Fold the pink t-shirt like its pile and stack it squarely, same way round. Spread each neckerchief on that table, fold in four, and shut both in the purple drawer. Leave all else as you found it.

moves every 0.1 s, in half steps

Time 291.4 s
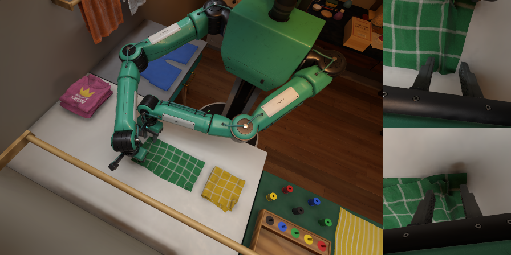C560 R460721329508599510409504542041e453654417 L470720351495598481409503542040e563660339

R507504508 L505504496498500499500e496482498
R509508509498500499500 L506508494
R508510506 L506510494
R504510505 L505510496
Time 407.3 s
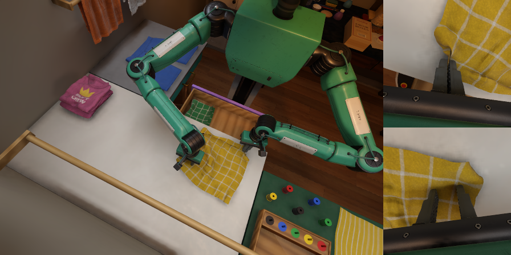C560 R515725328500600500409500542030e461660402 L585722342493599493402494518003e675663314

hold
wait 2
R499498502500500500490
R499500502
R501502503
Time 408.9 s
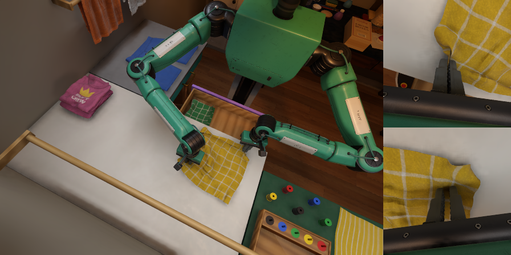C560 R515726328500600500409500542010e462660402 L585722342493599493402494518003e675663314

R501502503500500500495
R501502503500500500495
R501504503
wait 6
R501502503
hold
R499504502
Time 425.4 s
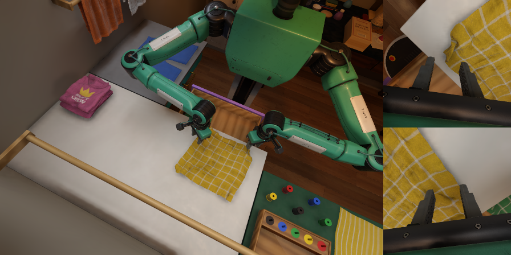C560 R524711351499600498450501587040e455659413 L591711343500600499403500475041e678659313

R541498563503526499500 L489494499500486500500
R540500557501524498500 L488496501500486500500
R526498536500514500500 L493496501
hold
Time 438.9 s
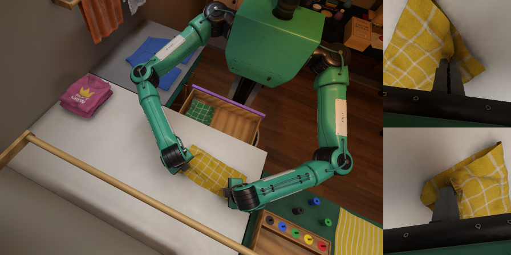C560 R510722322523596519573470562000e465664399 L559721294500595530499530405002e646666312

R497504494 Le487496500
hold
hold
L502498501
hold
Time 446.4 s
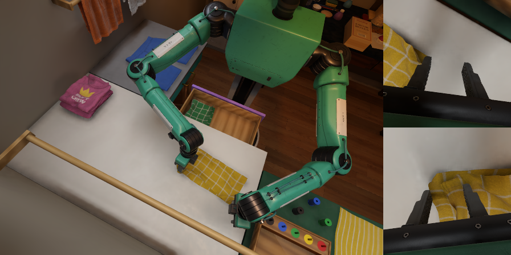C560 R509721321492599488553514583051e461663404 L562715269500600500485500401050e644665312

R492512489494508503500
R493512492496506503500
R496506495
hold
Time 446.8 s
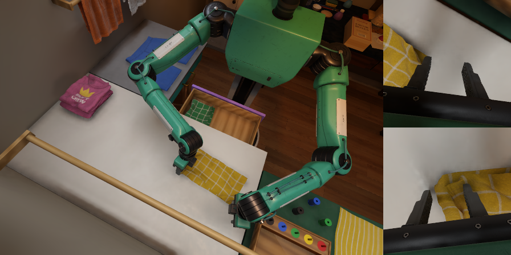C560 R508724318490598486557517581051e462664404 L562715269500600500485500401050e644665312

hold
hold
R502500501
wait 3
R498498499
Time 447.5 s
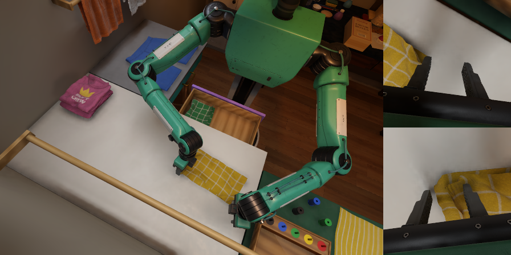C560 R508724318490598486557517581051e462664404 L562715269500600500485500401050e644665312

R492498494
R489498492
R487498491
R487498491
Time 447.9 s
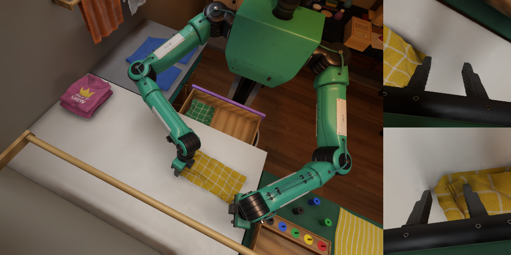C560 R506724317490598486557517581051e462664403 L562715269500600500485500401050e644665312

R487498491
R487498491
R487498491
R490498493
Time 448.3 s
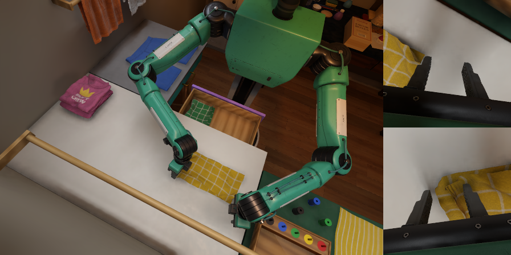C560 R503724314490599486557517581051e462663403 L562715269500600500485500401050e644665312

hold
hold
hold
R500496500500500500490 L502494505500508500490
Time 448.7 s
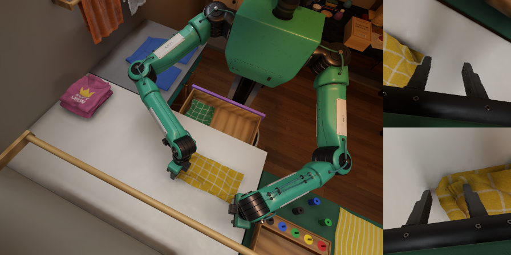C560 R502724313490598486557517581047e462663403 L562715269500600500484500401048e644665312

R498494499 L501492512500514500500
R498494499 L501490514499518502500
R496494498 L500490516499518502500
R496496495 L500490516500518500500
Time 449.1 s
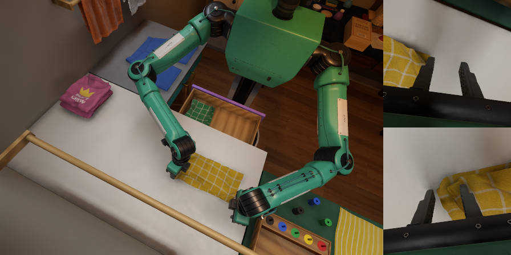C560 R501723313490599486557517581041e462663402 L562713272500600499471499404040e646665312

R494496490 L498490517500518500500
R490498488 L497490519500518500500
R490496485 L496490520500520500500
R488496484 L494490524497520501500
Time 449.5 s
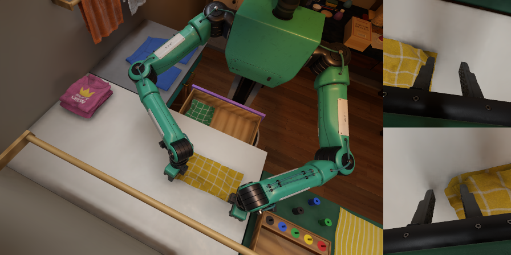C560 R499723309490599486557517581041e463662401 L561711276500600499458499409040e647665312

R488496484 L494490524497520501500
R489498487 L494492524500522500500
R491496491 L493494526500522500500
R496494495500498500500 L491494529499522502500
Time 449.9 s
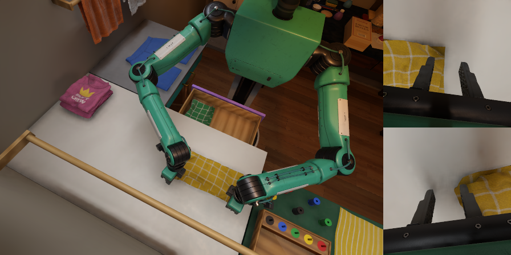C560 R497723307490599486557517581041e464662400 L559710280499600498445498416040e647665312

R499492502503494499500 L491496529497522501500
R500490504505488498500 L493496530498522499500
R501486503507482499500 L492498532498524499500e494496499
R501484503508476498500 L488498535497526501500e494496499
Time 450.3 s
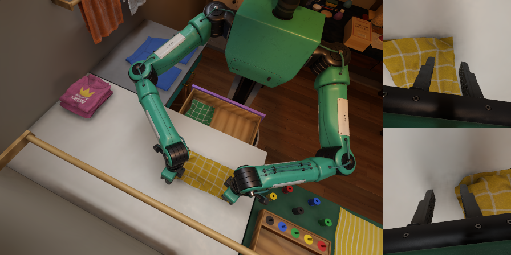C560 R496720307493599489547513587041e464660399 L557710287499600496430497429040e647665311

R500484504511474497500 L486498538497526501500e491498500
R500484504511470497500 L484498543497526501500
R503482504511466497500 L482496547496528500500
R502484505511468497500 L481498549496530500500
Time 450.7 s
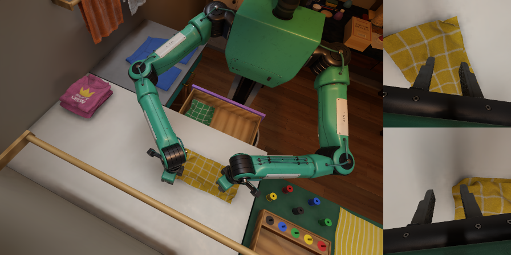C560 R496717307497600497526504596041e465658397 L553710297498600494416495445040e646665312

R502488505509468496500 L478498550496530500500
R502490505506470497500 L478498550496530500500
R502492505504470497500 L475498550496530500500
R503494506502470496500 L476498549496528500500
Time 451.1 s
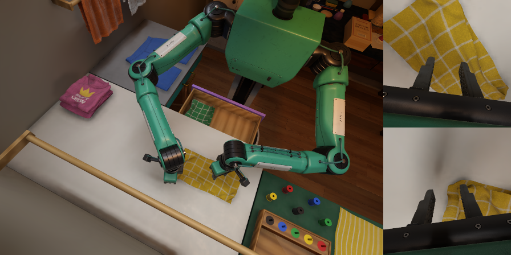C560 R497716308500600501506499600041e465656396 L548710306497600491407494464040e642665312

R505496507503468495500 L476498546494526499500
R507496508503466495500 L475498543494526499500
R507496508502466496500 L474498540496526500500
R507496508502466496500 L476498537497524501500e474494502
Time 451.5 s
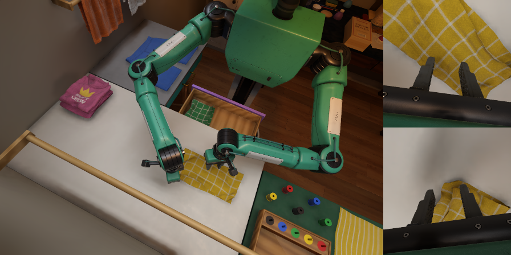C560 R498715310504600503477498597041e465655396 L542710316495599488401493485040e637665313

R509496509502464496500 L476498532497522501500
R509496509502464496500 L476500528496520500500
R508496511502466496500 L476500528496518498500
R510496510502468496500 L477500526496518498500
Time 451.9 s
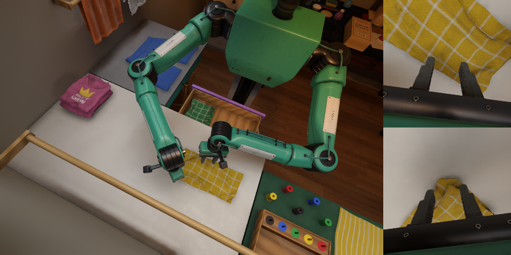C560 R499715312506600506452497588041e465655396 L536710322494599486400494500040e631664314

R509496509502470496500 L477500526496518498500
R509498509501472498500 L478502524496518498500
R507498508501474498500 L478504524496518498500
R506498506501474498500 L479504523498516499500
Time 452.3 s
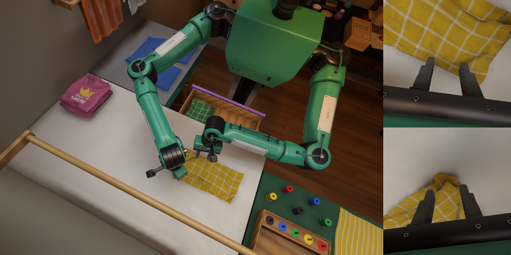C560 R501715313506599508435498576041e465655396 L531711327493599484401496514040e625664315

R506498506499476497500 L479504523498516499500
R508500506499478497500 L479504523496516498500
R505500507501480498500 L477504522496516498500
R505500507501480498500 L478506520496514498500e473494508
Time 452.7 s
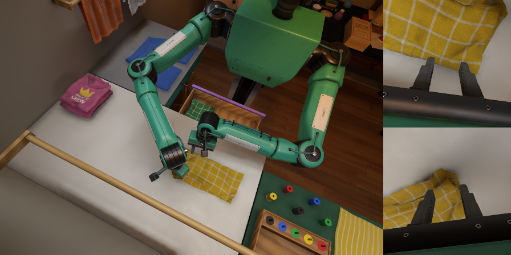C560 R501715314506599509424499565041e465655396 L526712331493598483403497525040e619664317

R506502506499480497500 L480506516496514498500e473492508
R506502506499482497500 L482506517497514496500e475496509
R506502506498482499500 L482506517497512496500e475496509
R506502506498482499500 L481504515496512498500e476500510
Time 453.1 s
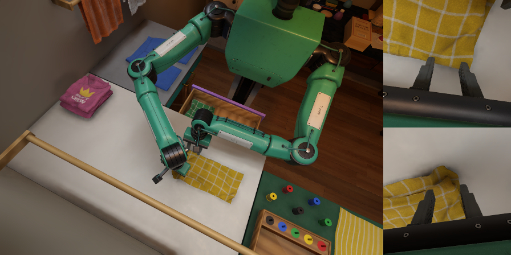C560 R502716315507599509414501552041e464655396 L520714335494598482407501535040e613662319

R506502506499484497500 L482504513498510499500e476500510
R507502504499486497500 L482506513499510497500
R505502503499486497500 L483504511497510496500
L489502508
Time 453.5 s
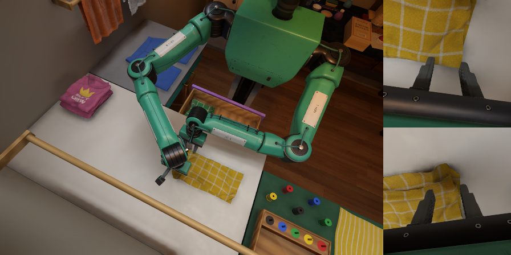C560 R503717316508599510410503543041e464655396 L516716338495598481409504542040e608662321

hold
hold
hold
hold
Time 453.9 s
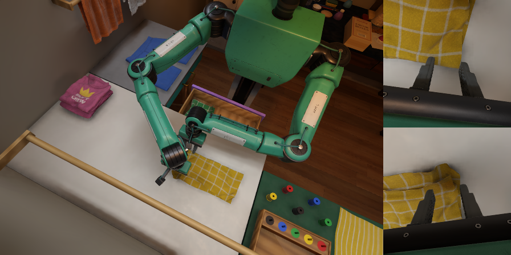C560 R503717316508599510410503543041e464655397 L516716338495598481409504542040e607662321

R506508501498500499500 L503506499
R508516502 L505516498
R508520502 L505520498
R509518500 L504520497
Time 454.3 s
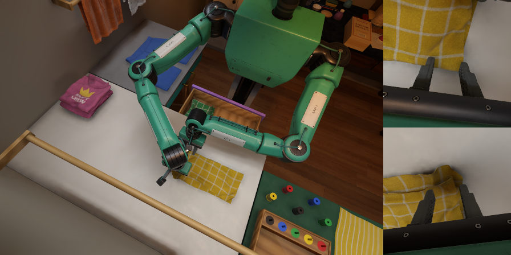C560 R504721316508599509410504543041e465657397 L516719337495598481409503542040e608663322

R509518500 L505518498
R506516501498498499500 L505516498
R506514501 L504512500
R506510501 L502508501
